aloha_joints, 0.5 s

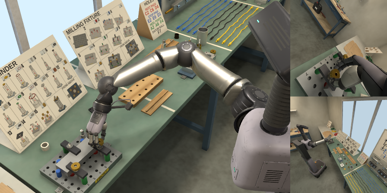R joints 111 47 58 83 -46 -48 -50, 560 -135 945, 1 0 -100, 40 92 0, 23, tips 12 20 105, 20 55 105, 5 56 106, -8 35 52. Torso joints 752. Base. Camera 335 636 1819, 6 -76 -65, -100 -8 -1
[1.929, 0.821, 1.020, 1.448, -0.797, -0.843, -0.880, 0.28, 0.012, 0.020, 0.105, 0.020, 0.055, 0.105, 0.005, 0.056, 0.106, -0.008, 0.035, 0.052, 0.752, 0.000, 0.000, 0.000]

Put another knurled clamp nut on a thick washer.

[1.926, 0.821, 1.018, 1.449, -0.797, -0.839, -0.881, 0.10, 0.012, 0.025, 0.104, 0.020, 0.053, 0.105, 0.005, 0.052, 0.105, -0.008, 0.035, 0.050, 0.752, 0.000, 0.000, 0.000]
